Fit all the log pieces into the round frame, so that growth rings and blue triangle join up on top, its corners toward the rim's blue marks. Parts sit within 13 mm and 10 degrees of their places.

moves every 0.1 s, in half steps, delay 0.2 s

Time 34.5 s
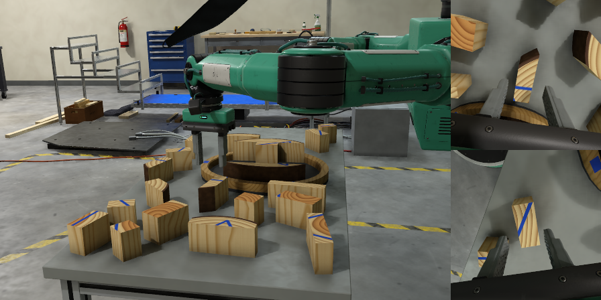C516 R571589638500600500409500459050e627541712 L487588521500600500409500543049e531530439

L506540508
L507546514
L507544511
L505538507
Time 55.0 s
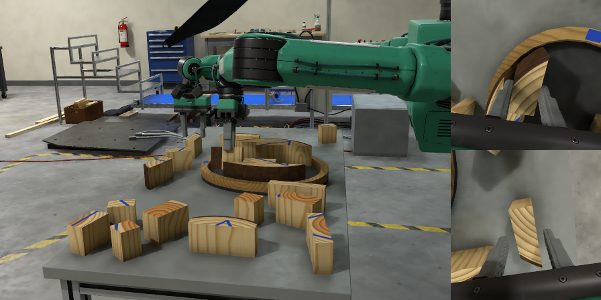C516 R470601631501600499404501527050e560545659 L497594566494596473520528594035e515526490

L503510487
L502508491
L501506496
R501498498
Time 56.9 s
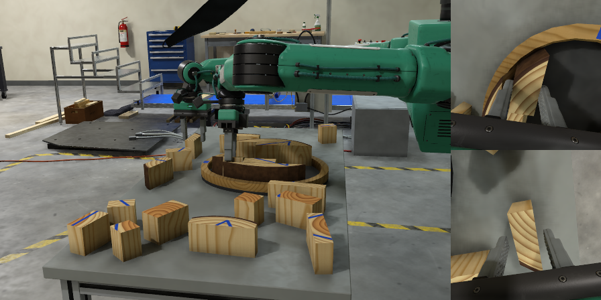C516 R470603631501600499404501527050e560547658 L498599564494596474520527594035e515529488

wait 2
R503498500499500502460 L503498500500500500514
R503498500499500502460
R503498500500500500460
R503498500500500500470 L501498498
R503496500 L501494498
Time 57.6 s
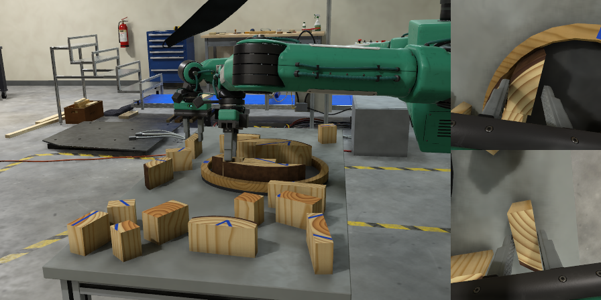C516 R470603631500600499404501526030e560547659 L498599564494596474520527594049e515529488

R503488500 L500480497499500502500
R503476500 L494464498500494503500
R503462500 L468450497506472499500
R504450498501494498500 L437446498511448499500
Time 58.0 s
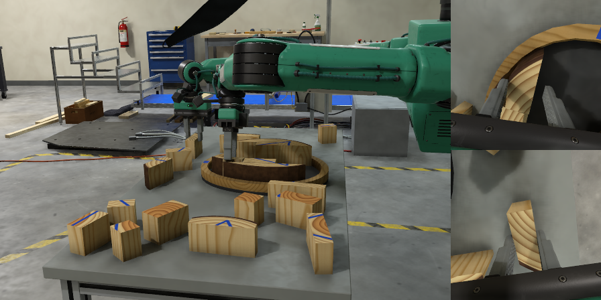C516 R470603631500600499404501526030e560546659 L498598564494596473520527594049e515528488

R508432494499472494500 L403462498517428501500e500502503
R520420482499448492500 L383484497517418504500e499512514
R546426460500426487500 L373498497518414507500e497520526
R568442439504414485500 L373500500518416510500e496522536
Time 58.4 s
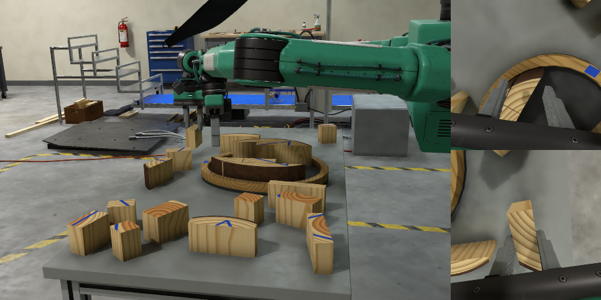C516 R471593631502600499402502519030e560542659 L486588564501598480488520597049e516526487

R581466427506408484500 L382500499515422513500e496520546
R585484422507406485500e500480497 L393498498513430513500e497514554
R585496422509408486500e499462494 L418500500508446512500
R582496425510410488500e497452487 L442498499505462509500
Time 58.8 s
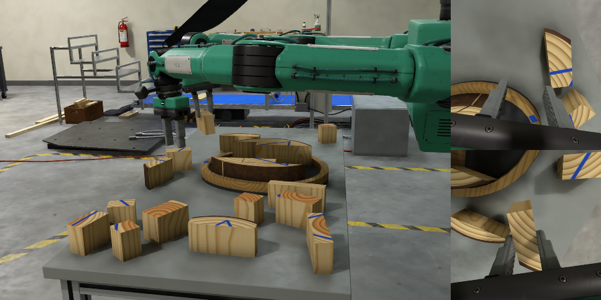C516 R482581620510599504408511461030e560535660 L459588564505600494434507575049e515529493

R578496427510416490500e497458485 L473498498502480507500
R569498435511424493500e495456478 L493498499
R552498449509442495500e495464478
R536498465508460496500
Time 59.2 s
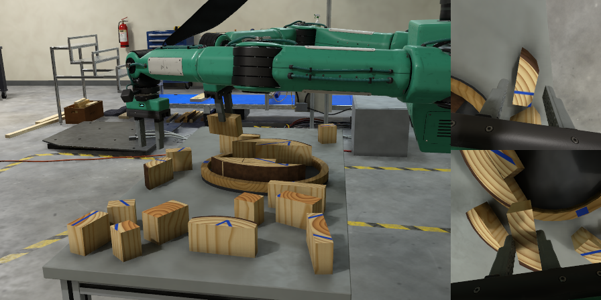C516 R499581604511598519451522416030e560527659 L446588563501600500415501552049e515530500

R520500482504478498500
hold
hold
hold
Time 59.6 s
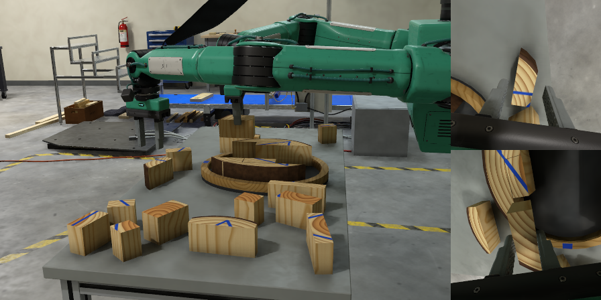C516 R507581596506596527481528406030e560521656 L446588563500600500415500552049e515530500

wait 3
L503498500
hold
hold
R501508498 L508512506500500500507
R500524497502502501500 L511530515501502498500
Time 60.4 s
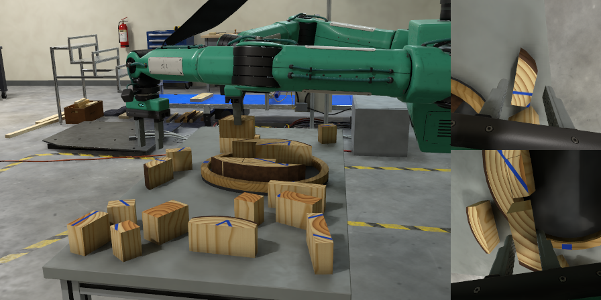C516 R507581597506596527481528406030e560521656 L446588563499600500415500552049e515530500

R498544499 L513542519
R500558500 L513546516500500500500
R502562501 L511540512
R504556501 L509534508
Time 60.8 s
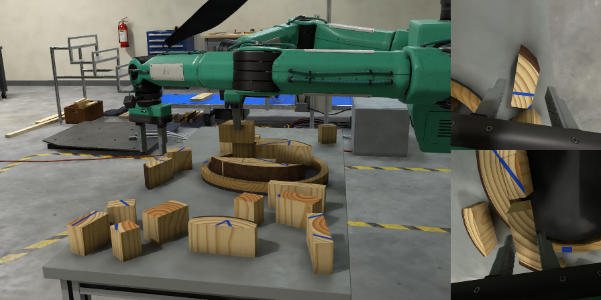C516 R506586596506596528480528406030e559524655 L447594566500600500415500553056e515533501

R505542504 L505522504
R506526508 L504514501
R508514512500500500500 L503506500
R508510512
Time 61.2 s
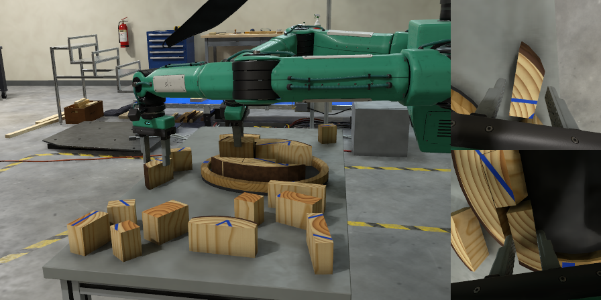C516 R506598597506596528480528406030e558530655 L448601567500600500415500553056e515537502

R506508508
R503506505
R502504504
hold
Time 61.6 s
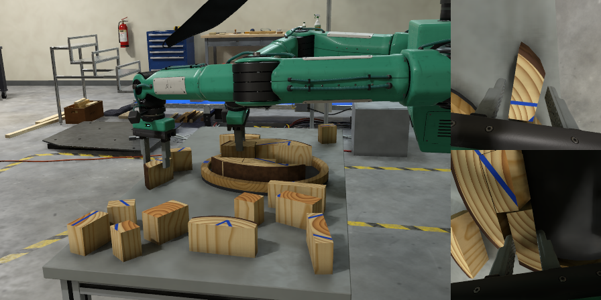C516 R507601598506596527480528406030e559532657 L448602567500600500415500553056e515538502

hold
hold
hold
L503498503
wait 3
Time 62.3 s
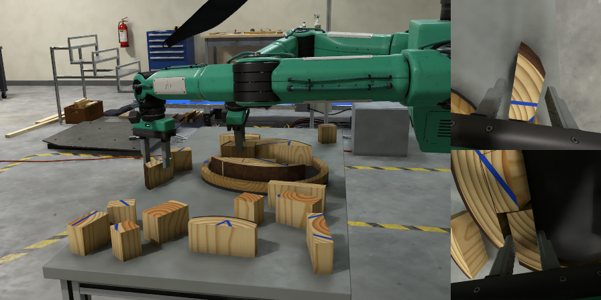C516 R507601598507596527480528406030e559532657 L448603568500600500415500553056e515538502

R502498501500500500500
hold
L503498500
hold
R503498500500500500500
hold
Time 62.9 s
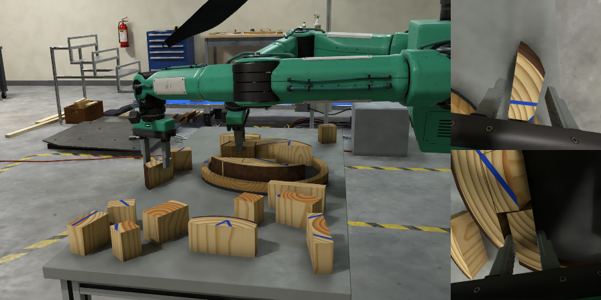C516 R507601599507596526480527406030e559532658 L448603568500600500415500553056e515538502

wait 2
R503498500500500500514 L503498500500500500460
L503498500500500500460
L503498500500500500460
L503498500500500500464
hold
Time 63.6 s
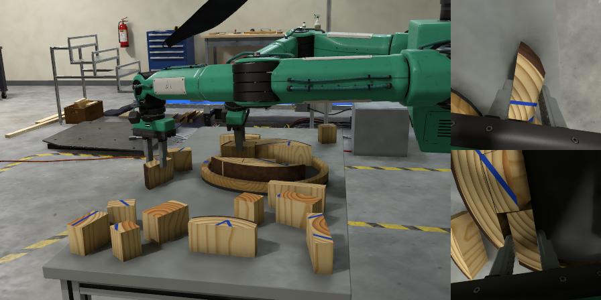C516 R507601598507596526480527406030e559532658 L448603568500600500415500553036e515538502

hold
R502494501 L503494500
R502480501503500503500 L503476500
R502462510500500503500 L506452499502496501500
R511450534492502504500 L511422499502482504500
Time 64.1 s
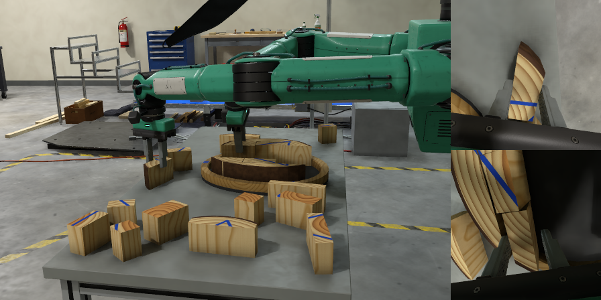C516 R507601598507596526480527406043e559532657 L448603568500600500415500553035e515538502

R516452565485504503500 L524406499502466504500
R523470599478504505500 L557410500501450506500e504448451
R524488613476504507500 L590434501501438508500e506450433
R525500611476504507500 L613464497501434508500e509460430
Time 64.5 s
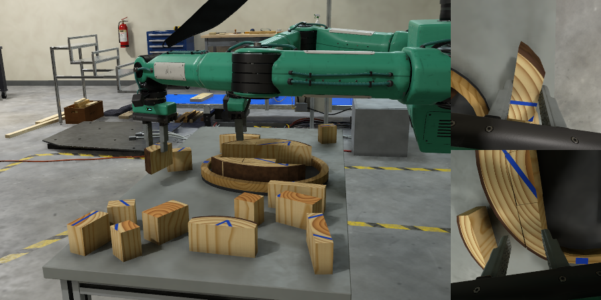C516 R509592605505597522479523405044e564528666 L450589567498600501409498542035e515532498

R522502596478504505500 L623484495501432508500
R517504574483504504500 L626496495499432507500
R512502551490502502500 L624500493498432506500
R507500526 L626500492496432507500e506478487
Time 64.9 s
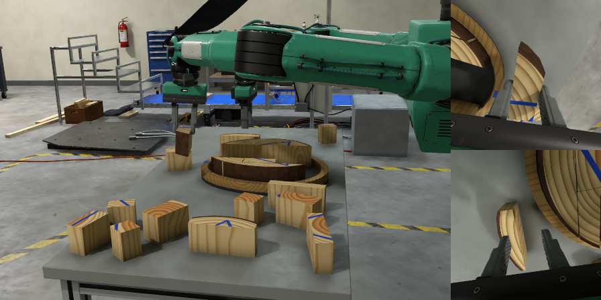C516 R514591627501600505475505403044e582531688 L471580567490600500401490497035e517522483

L627500493494432508500e504474501
R501498498500500500500 L627498493494432508500e503474515
L630500493493430505500e502478523
L628498492492432504500e502476533
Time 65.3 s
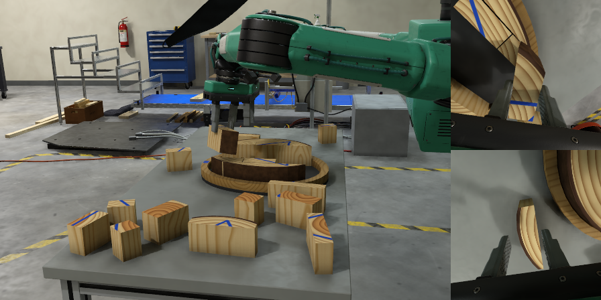C516 R515592634500600500475500403044e588532693 L496580566485599492414484451035e518517478

L629498494491432505500
L619498494491438505500
L608498495492444501500
L585498494493456499500
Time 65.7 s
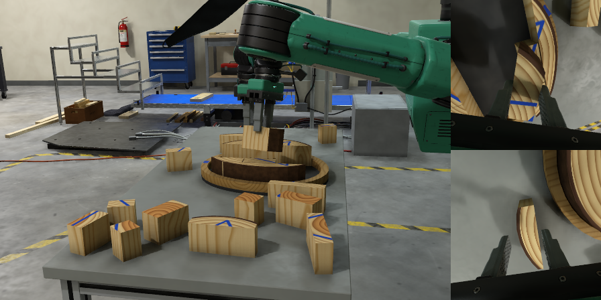C516 R515592634500600500474500403044e588532693 L523580564487597481448477417035e519512483

L559498497494468501500
L533500498497484500500
hold
hold
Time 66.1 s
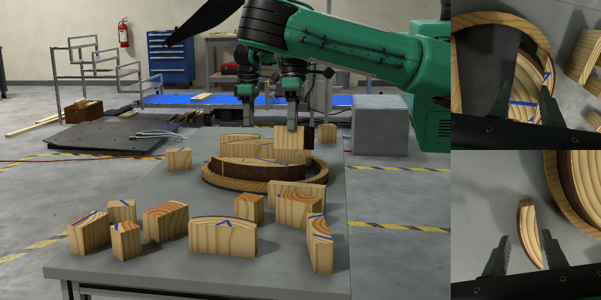C516 R515592634500600500474500403044e588532693 L540580563493596473478472406035e519509490

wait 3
L501498498
hold
hold
R493514499501500498511 L502500491502500501500
R485532503500502497500 L501504486
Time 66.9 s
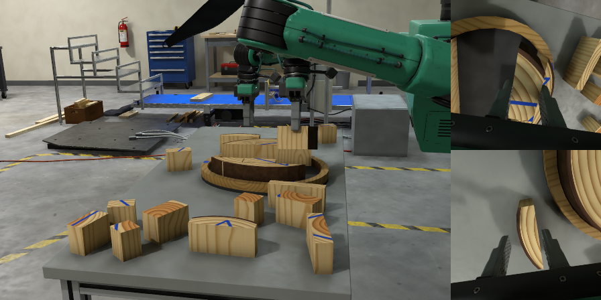C516 R515592634500600500474500403044e588532693 L541580563494596473480472406035e519509491

R480546502 L500510482503500500500
R483546502500500500500 L498516483
R490540502 L500536487
R496532502 L502554491e493526505
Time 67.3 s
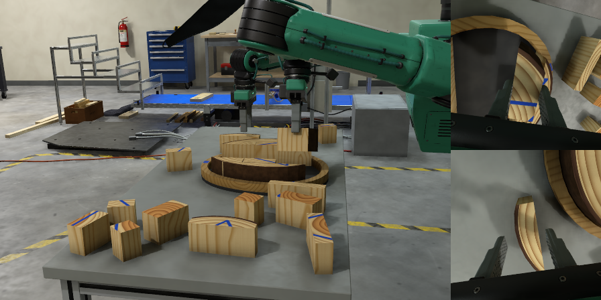C516 R512597635501600500473500404055e585535692 L541581561494596474480473406035e519510488

R498524499 L501560496
R501516498 L501554498
R501506498 L499544492
L497528485
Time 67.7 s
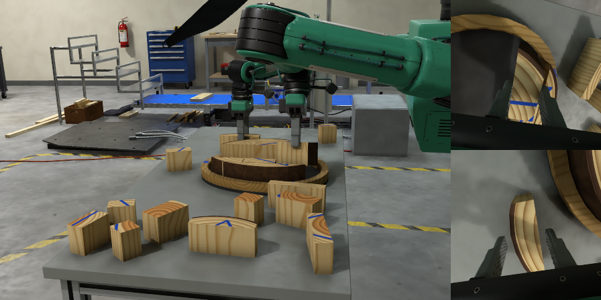C516 R510605635501600500474500403055e584539691 L541591559494596474480473406035e517515488

L497516479
L495510481
L497508487
L499506494
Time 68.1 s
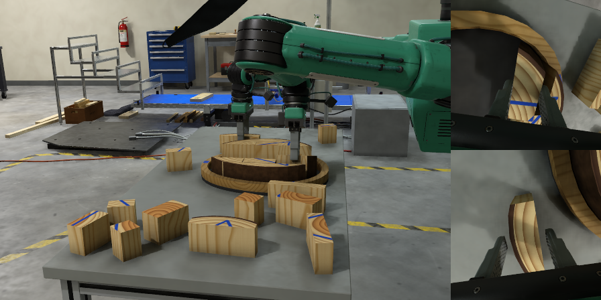C516 R510606635501600500474500403055e584539691 L540598557494596474480474406035e517519486

L501504498
hold
hold
L501498498500500500500
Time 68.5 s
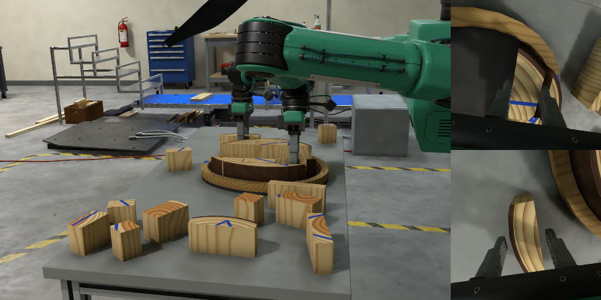C516 R510606635501600500474500403055e584539691 L539600555494596474480474406035e517520485

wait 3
R503498500500500500460 L501500498500500500514
R503498500500500500460
R501498498500500500460
R501498498500500500490
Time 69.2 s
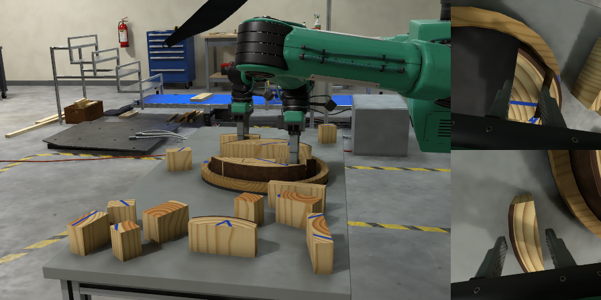C516 R510606635501600500474500403051e584539691 L539600555494596474480473406043e517520485

R501498498500500500490 L501496498
R501484498500500500490 L501482498
R501464498 L503464497
R505432494500512500500 L496448473504502498500
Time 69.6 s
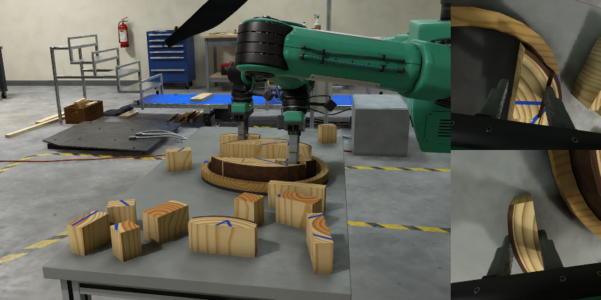C516 R510606635501600500474500403034e584540691 L539600555494596474480473406049e517520485

R511408486500526500500 L489442441510504498500
R526408459500542500500 L478458407515508497500
R543426429500554500500 L473480385518510497500e555512333
R556456406500560500500 L471496375518510494500e573524322
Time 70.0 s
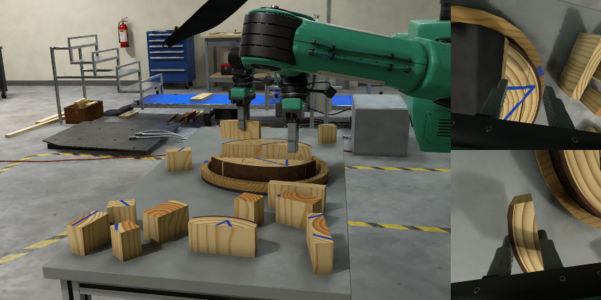C516 R511592634501600500462500408034e585534691 L537589548494598479478478405049e519516475

R564480397500560500500 L472498373518508494500e592532327
R568496395500560500500e472486472 L474500383517508496500
R568498395497562500500e467488465 L475500394514508496500
R568498395497562500500e463486460 L479500415511508496500
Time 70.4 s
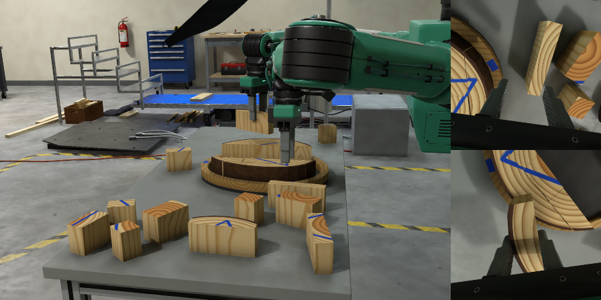C516 R523584615501600500427501431034e582529688 L531588522497600492470492405049e533520439

R568500395497562500500 L484498438508504496500
R568500395500562500500 L492498465504502498500
R567498397498562499500
R563498404497558500500 L503498500
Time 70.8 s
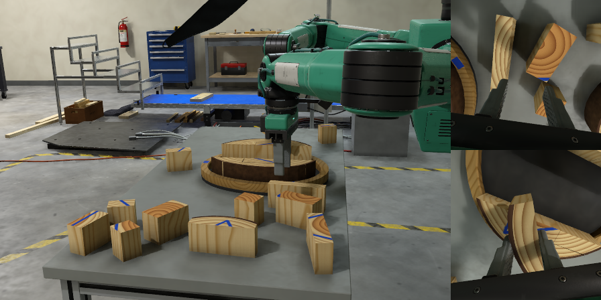C516 R537584593500600500405500470034e574525680 L526588506500600501466501406049e551527418

R558498413497552500500
R549496431500542500500e469484443
R536496450500532500500e477488455
R521498471498520499500e488494474
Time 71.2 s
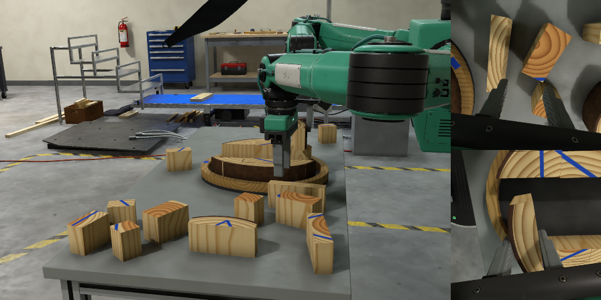C516 R549584573500600500400500509034e565523666 L526588505500600500466500406049e553527416

hold
hold
R503498503
hold
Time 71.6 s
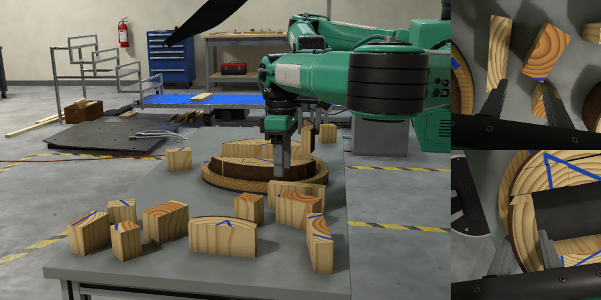C516 R552584568501600500402501521034e562521660 L526588505500600500466500406049e553527416

hold
hold
R503498503 L502496504
hold
hold
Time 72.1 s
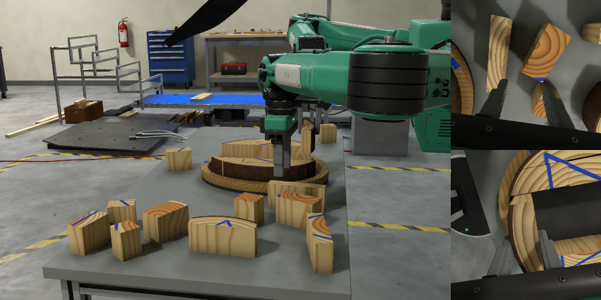C516 R552584568501600500402501520034e562521660 L526588505500600500466500406049e553527416

hold
R510500503502500501500
R517504504
R519510502
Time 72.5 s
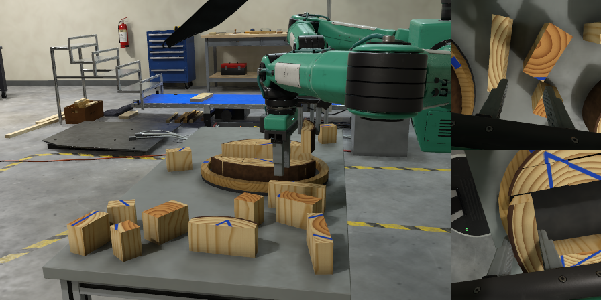C516 R552584568501600500402501520034e562521660 L526588505500600500466500406049e553527416

R518516500
R514536499
R510556500
R506564502
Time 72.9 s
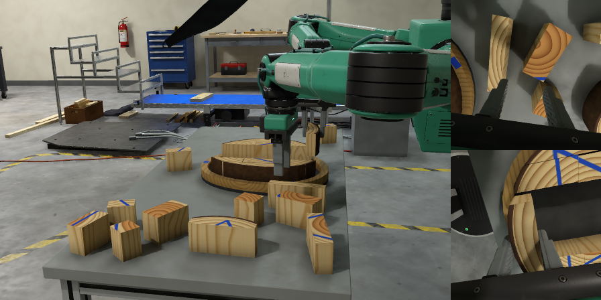C516 R556587568500600500402500520034e562522660 L526588505500600500466500406049e553527416

R503556503
R504542501
R507528501
R507516501
